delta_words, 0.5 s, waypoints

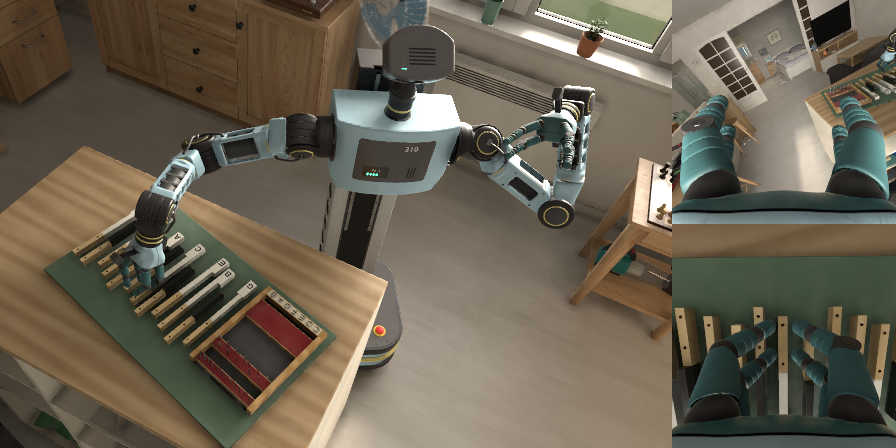R -333 1120 710, -23 93 -28, -77 0 64, 16, tips 19 -16 131, 19 16 131, -19 16 131, -19 -16 131. L 531 744 874, -60 8 -79, -70 42 58, 112, tips 19 66 131, 19 -66 131, -19 -66 131, -19 66 131. Base. Camera 1184, 9 76 64, 99 -12 0

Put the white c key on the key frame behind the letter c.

R left 1 down 28 away 1t500500500i500500500m500500500r500500500 L right 0 tipaway 0 B500500500
